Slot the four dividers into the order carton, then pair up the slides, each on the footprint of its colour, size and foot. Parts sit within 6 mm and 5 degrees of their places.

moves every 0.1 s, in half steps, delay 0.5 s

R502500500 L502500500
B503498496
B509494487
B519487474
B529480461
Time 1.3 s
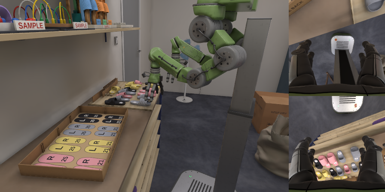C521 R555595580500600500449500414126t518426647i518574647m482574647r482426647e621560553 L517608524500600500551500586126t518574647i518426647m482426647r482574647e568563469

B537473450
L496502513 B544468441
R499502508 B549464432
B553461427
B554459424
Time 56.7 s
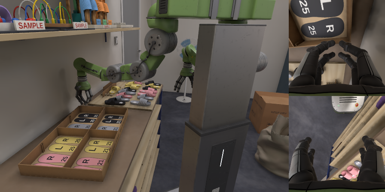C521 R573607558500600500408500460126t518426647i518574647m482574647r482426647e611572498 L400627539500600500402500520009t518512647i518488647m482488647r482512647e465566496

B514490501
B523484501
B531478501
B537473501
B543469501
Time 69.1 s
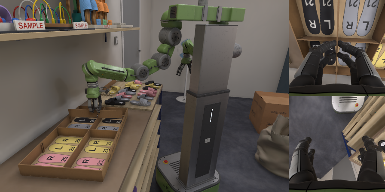C521 R593607666500600500409500458126t518426647i518574647m482574647r482426647e632572606 L430623499501600505493505400000t518507646i518493646m482493646r482507646e493573536

hold
hold
hold
L502506502
L502510502
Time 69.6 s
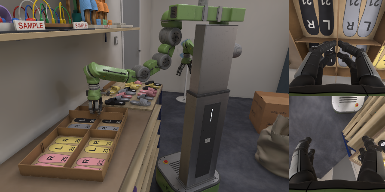C521 R593607666500600500409500458126t518426647i518574647m482574647r482426647e632572606 L430626498500600505493505400000t518507646i518493646m482493646r482507646e495575537

L502514502
L502520502
L502524502
L502526500
L502526500
L502524500
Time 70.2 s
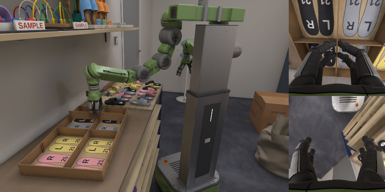C521 R593607666500600500409500458126t518426647i518574647m482574647r482426647e632572606 L430627498500600505493505400000t518507646i518493646m482493646r482507646e495576537

L504518501
L502512502
L502508500
hold
hold
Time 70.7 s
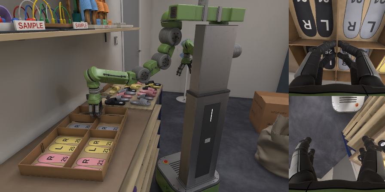C521 R593607666500600500409500458126t518426647i518574647m482574647r482426647e632572606 L430633498500600505493505400000t518507646i518493646m482493646r482507646e495578537

hold
Lt500496498i500506497m500506497r500493497
Lt500501500i500501500m500501500r500499500
Li500499500m500499500r500501500
Lt500502500i500499500m500499500r500502500
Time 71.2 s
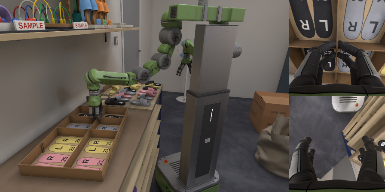C521 R593607666500600500409500458126t518426647i518574647m482574647r482426647e632572606 L430635498499600505493505400000t518507646i518493646m482493646r482507646e495578537

Lt500502500i500498500m500498500r500502500
Lr500502500
hold
Li500498500m500499500r500502500
L502492502t500501500m500498500
L502484502i500498500
L502470502
L502456504
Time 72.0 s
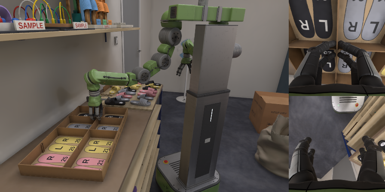C521 R593607666500600500409500458126t518426647i518574647m482574647r482426647e632572606 L430635498500600505493505400004t518510646i518490647m482490646r482510646e495579537

L498450518500506500500
L493454541500516500500
L487466570498528500500
L482480597498538500500
L478492616498544500500
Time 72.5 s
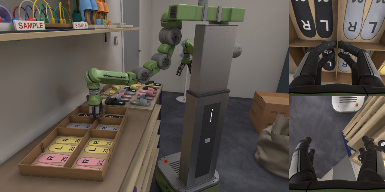C521 R593607666500600500409500458126t518426647i518574647m482574647r482426647e632572606 L431632499500600505493505400007t518511646i518488647m482488646r482512646e495578537

L477498622498546500500
L477500624498548500500
L477498622500548500500
Re500502500 L477498624500548500500e492490549
L477498624500546500500
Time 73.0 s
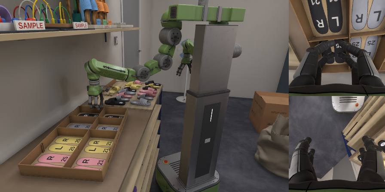C521 R593607666500600500409500458126t518426647i518574647m482574647r482426647e632572606 L428623512500600503475503403007t518511646i518488647m482488646r482512646e495576544

L477500624500546502500
L477500622500546502500
L477498620498548502500
L477496620501548504500
L477498622501548504500
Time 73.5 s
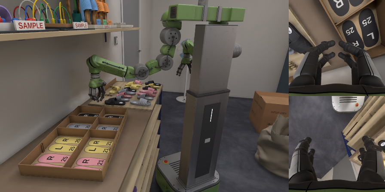C521 R593607666500600500409500458126t518426647i518574647m482574647r482426647e632572606 L421623544501600501437501423007t518511646i518488647m482488646r482512646e495577558

L479498622501546504500
L479498622500546502500
L479498620500546502500
L478502616502546504500
L481506603502542504500
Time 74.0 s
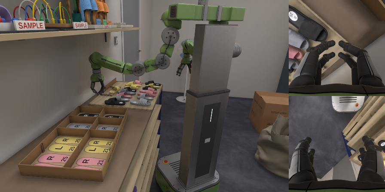C521 R593607666500600500409500458126t518426647i518574647m482574647r482426647e632572606 L415623577500600499410500456007t518511646i518488647m482488646r482512646e490574571

L485510585502534504500
L488512564502524504500
L493512541502516502500
L497506521
L499502506500504502500
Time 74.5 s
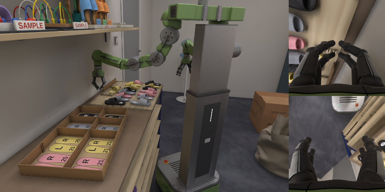C521 R593607666500600500409500458126t518426647i518574647m482574647r482426647e632572606 L408624611498600499400498501007t518511646i518488647m482488646r482512646e482567588

hold
hold
hold
hold
hold
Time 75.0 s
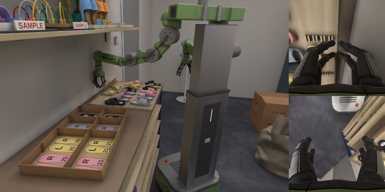C521 R593607666500600500409500458126t518426647i518574647m482574647r482426647e633572606 L406627624497600500402497518007t518511646i518488647m482488646r482512646e478563594

L504498498
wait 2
L502496498
hold
B501499500
B506495500
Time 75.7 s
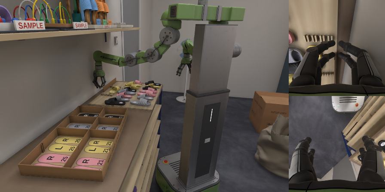C521 R593607666500600500409500458126t518426647i518574647m482574647r482426647e632572606 L406627624497600500402497519007t518511646i518488647m482488646r482512646e479563594

L504498499 B516488499
B528479499
B538470498
B545465498
B548462498
B548462498
B545465498
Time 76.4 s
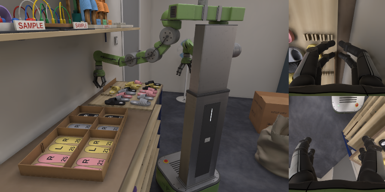C521 R594606670500600501409501458126t518426647i518574647m482574647r482426647e634572614 L406627628497600501402497519007t518511646i518488647m482488646r482512646e480563601

B538470498
B530477498
B519485499
hold
hold
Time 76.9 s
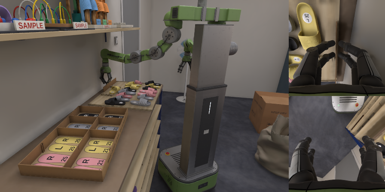C521 R601607699500600499409500459126t518426647i518574647m482574647r482426647e640572638 L414627658497600500402497520007t518511646i518488647m482488646r482512646e487563626

hold
hold
hold
hold
hold
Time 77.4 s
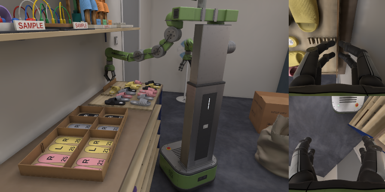C521 R606607715500600499409500459126t518426647i518574647m482574647r482426647e645572653 L418627676497600500402497520007t518511646i518488647m482488646r482512646e491564643

hold
hold
hold
hold
hold
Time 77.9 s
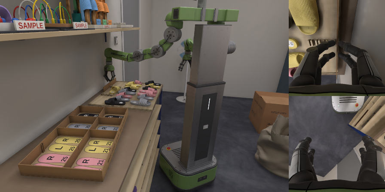C521 R605607714500600500409500459126t518426647i518574647m482574647r482426647e644572654 L418627675497600500402497520007t518511646i518488647m482488646r482512646e490563643

hold
hold
hold
hold
L502500500
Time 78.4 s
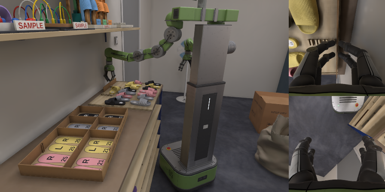C521 R605607714500600500409500459126t518426647i518574647m482574647r482426647e644572654 L418627674497600500402497520007t518511646i518488647m482488646r482512646e490563643

L500506502
L501512504
L501518504500498500500
L502520502
L502518500
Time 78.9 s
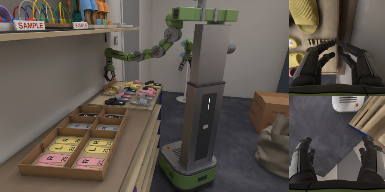C521 R605607714500600500409500459126t518426647i518574647m482574647r482426647e644572654 L418627675497600500402497520007t518511646i518488647m482488646r482512646e491563643

L502512498
L502508498
L504504498
hold
hold
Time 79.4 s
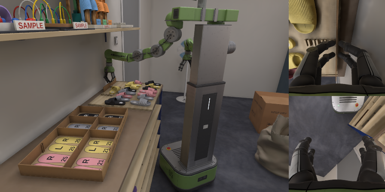C521 R605607714500600500409500459126t518426647i518574647m482574647r482426647e644572654 L417632675497600500402497519007t518511646i518488647m482488646r482512646e490563644

hold
Lt500496500i500505500m500504500r500495500
hold
Lt500496501i500505500m500504500
Lt500496501m500505500r500495500
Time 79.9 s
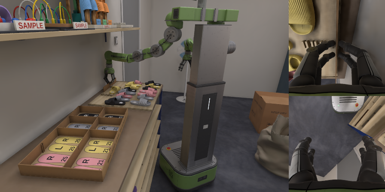C521 R605607714500600500409500459126t518426647i518574647m482574647r482426647e644572654 L417634675497600500402497519007t518511646i518488647m482488646r482512646e490564644

Lt500499500i500503499m500502499r500497499
Lt500496497i500509496m500507496r500492496
Lt500493495i500514493m500512493r500488493
Lt500492495i500514493m500513493r500487493
L502492500m500512495r500488495
L502482500
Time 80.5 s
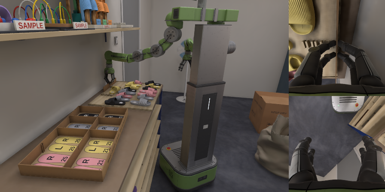C521 R605607714500600500409500459126t518426647i518574647m482574647r482426647e644572654 L417633675497600500402497519000t518507647i518491647m482491647r482508647e490564644

L504466499i500512495
L504450498
L502438498
L502436498
L506446487500496500500
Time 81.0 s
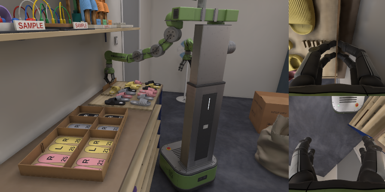C521 R605607714500600500409500459126t518426647i518574647m482574647r482426647e644572654 L417633675497600500402497519000t518507646i518493646m482492646r482507646e490564644

L512462466500488500500
L520478435500476498500
L526490402500466498500
L531496381500458498500
L536498370500454500500
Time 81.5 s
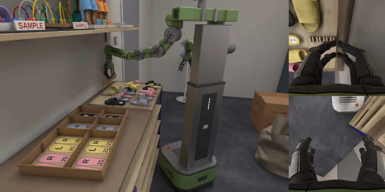C521 R605607714500600500409500459126t518426647i518574647m482574647r482426647e644572654 L417620675496600501402496519000t518507646i518493646m482492646r482506646e490561643

L536498368500452500500
L536500368500450498500
L535500366498450496500
L535500364498452496500
L535500364498452498500
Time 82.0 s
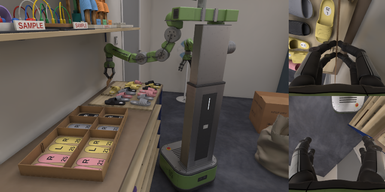C521 R605607714500600500409500459126t518426647i518574647m482574647r482426647e644572654 L423616650496600500401496487000t518507646i518493646m482492646r482506646e499570630

L535500364500450498500
L535500366500450498500
L535498366498452498500
L535498366498452500500
L537500366500452500500
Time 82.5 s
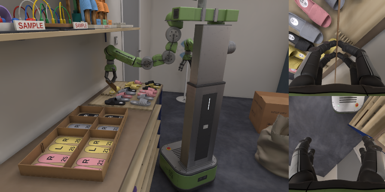C521 R605607714500600500409500459126t518426647i518574647m482574647r482426647e644572654 L432616615497600499416497446000t518507646i518493646m482492646r482506646e508575616

L536500368500452498500
L534498371498452498500
L534498375498454500500
L532498385498458500500
L526498406498466500500
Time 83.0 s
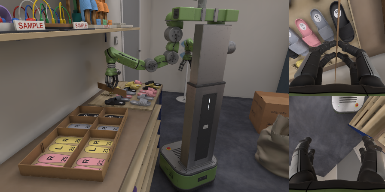C521 R605607714500600500409500459126t518426647i518574647m482574647r482426647e644572654 L440616584498600499443498418000t518507646i518493646m482492646r482506646e511576605

L519498429500474500500
L515498456500484500500
L507496477498490500500
L503498492
hold
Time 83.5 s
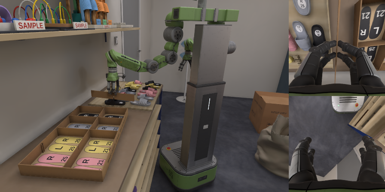C521 R605607714500600500409500459126t518426647i518574647m482574647r482426647e644572654 L448616550500600498483498401000t518507646i518493646m482492646r482506646e512575590

hold
L502498502
hold
B499501500
B494505500
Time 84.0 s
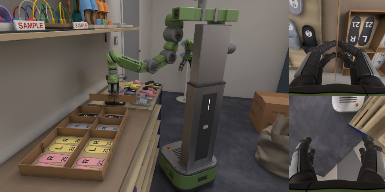C521 R606607714500600500409500459126t518426647i518574647m482574647r482426647e644572654 L450616543500600498492498400000t518507646i518493646m482492646r482506646e511574586

B486510500
L501500496 B478516500
B471521500
B465526500
B459530500
B455534500
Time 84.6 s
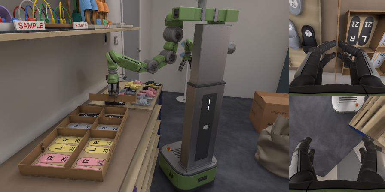C521 R605607712500600499409500459126t518426647i518574647m482574647r482426647e644572651 L449615541500600497491497400000t518507646i518493646m482492646r482506646e510574583

B450537501
B447540501
B444542500
B442543500
B441543500
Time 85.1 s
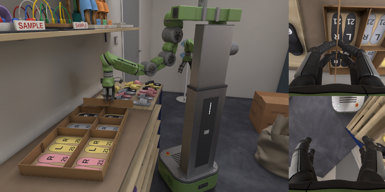C521 R601607691500600500409500459126t518426647i518574647m482574647r482426647e640572634 L445616520500600498492498400000t518507646i518493646m482492646r482506646e507574566

B442543501
B443543500
B446540500
B449538500
B453535501
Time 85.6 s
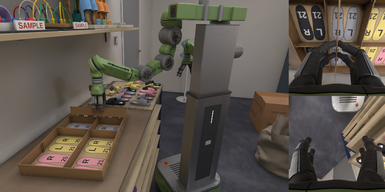C521 R592607652500600500409500459126t518426647i518574647m482574647r482426647e631572592 L436616481500600498492498400000t518507646i518493646m482492646r482506646e498574525

B457532501
B463527500
B470522500
B477517500
B484512500
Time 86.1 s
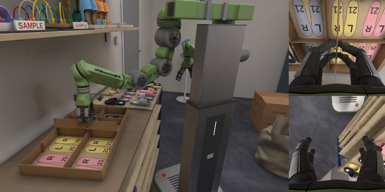C521 R585607621500600500409500459126t518426647i518574647m482574647r482426647e625572564 L430616450500600498492498400000t518507646i518493646m482492646r482506646e492574497

B492506500
hold
hold
hold
hold
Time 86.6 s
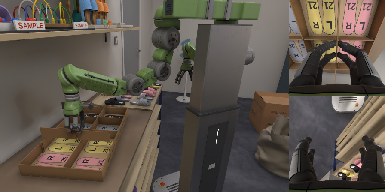C521 R580607600500600500409500459126t518426647i518574647m482574647r482426647e619572541 L425616428500600498492498400000t518507646i518493646m482492646r482506646e487574473

hold
hold
hold
hold
Li500511495r500488494
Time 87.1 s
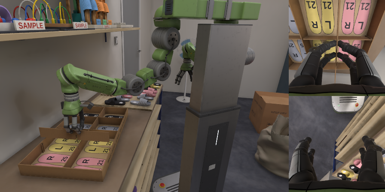C521 R580607600500600500409500459126t518426647i518574647m482574647r482426647e619572540 L425615429500600498492498400000t518507646i518493646m482492646r482506646e486574472

hold
hold
L502502500
L502506500
L502510500
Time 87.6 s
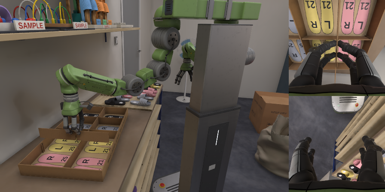C521 R580607600500600500409500459126t518426647i518574647m482574647r482426647e619572540 L425616428500600498492498400000t518507646i518493646m482492646r482506646e486574472

L502510500
L502508502
L502504502
hold
L502500500
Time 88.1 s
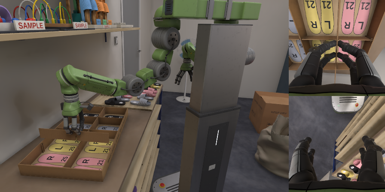C521 R580607600500600500409500459126t518426647i518574647m482574647r482426647e619572540 L425617428500600498492498400000t518507646i518493646m482492646r482506646e486575472

hold
hold
hold
hold
hold
L502500502
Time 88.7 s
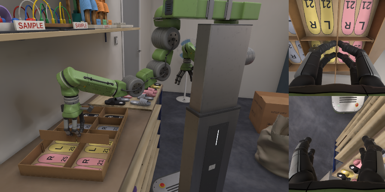C521 R580607600500600500409500459126t518426647i518574647m482574647r482426647e619572540 L425619428500600498492498400000t518507646i518493646m482492646r482506646e487576472

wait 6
L504500499
L504500498502498498500
L505500495501496496500
L505500493501496496500
L505502495502496498500
L504502498
L502504500
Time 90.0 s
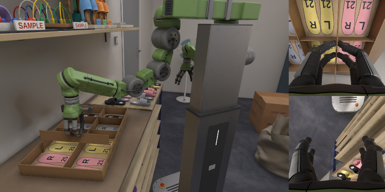C521 R580607600500600500409500459126t518426647i518574647m482574647r482426647e619572540 L426619428501600498492498400000t518507646i518493646m482492646r482506646e486576472

L502508500
L500510500
L500508500
L498506502
L498506502
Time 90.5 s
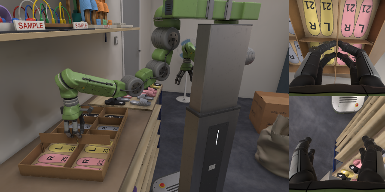C521 R580607600500600500409500459126t518426647i518574647m482574647r482426647e619572540 L426620427503600499495499400000t518507646i518493646m482492646r482506646e486575471

L500508502500500502500
L504508499501500504500
L506508499501500504500
L506510499501500504500
L504512501
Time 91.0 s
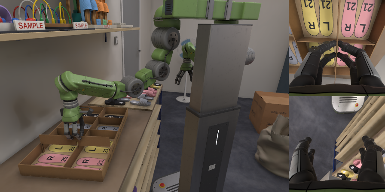C521 R580607600500600500409500459126t518426647i518574647m482574647r482426647e619572540 L426622427503600499495499400000t518507646i518493646m482492646r482506646e486576471

L504514501
L502514502
L502510500
hold
hold
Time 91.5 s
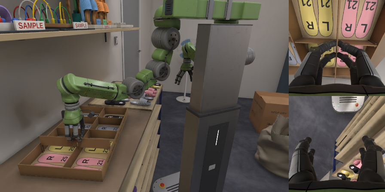C521 R580607600500600500409500459126t518426647i518574647m482574647r482426647e619572540 L426625427500600500495500400000t518507645i518493646m482492646r482506646e487578471

hold
L502504502
L502508500
L502514500
L502520500
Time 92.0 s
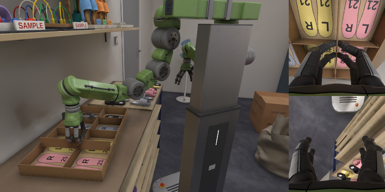C521 R580607600500600500409500459126t518426647i518574647m482574647r482426647e619572540 L426627427500600500495500400000t518507645i518493646m482492646r482506646e487579471

L502524502t500493497m500513494
L502526502
L502524502
L502522500
L502518500
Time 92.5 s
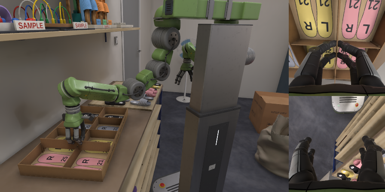C521 R580607600500600500409500459126t518426647i518574647m482574647r482426647e619572540 L426629427500600500495500400000t518507645i518493646m482492646r482506646e488580471

L502512500
L502506502
hold
hold
Lt500494498i500508497m500510496r500491496
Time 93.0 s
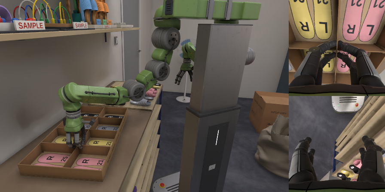C521 R580607600500600500409500459126t518426647i518574647m482574647r482426647e619572540 L426635427500600500495500400000t518507646i518493646m482492646r482506646e488582472

L502500500t500498499i500503499m500503499r500497499
L502492500t500501500i500499500m500499500r500501500
L502480502t500501500i500499500m500499500r500501500
L502464502t500502500i500498500m500498500r500502500
L503450508500502502500t500502500i500498500m500498500r500502500
L506448528500506500500t500506500i500493500m500494500r500507500
L507454556500510500500t500511500i500488500m500489500r500512500
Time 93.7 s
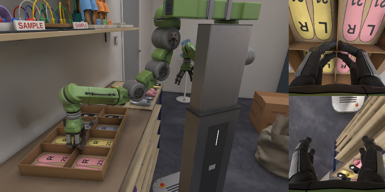C521 R580607600500600500409500459126t518426647i518574647m482574647r482426647e619572540 L426635427500600500495500400000t518508646i518493646m482492646r482507646e488582472

L509472590500518500500t500516500i500484500m500484500r500517500
L511486616498524500500t500518500i500481500m500481500r500519500
L514496629498526498500t500519500i500481500m500481500r500520500
L519498633500528498500t500512500i500486500
L523500634500528498500
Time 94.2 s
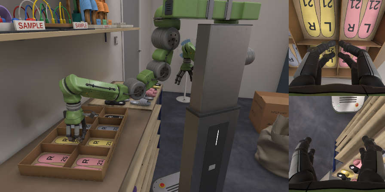C521 R580607600500600500409500459126t518426647i518574647m482574647r482426647e619572540 L427624433499600500491499400013t518515646i518486647m482485646r482514646e489580475

L525502634500528500500
L527502632500528500500
L531500631500528500500
L533500631500528500500
L535502633502528500500
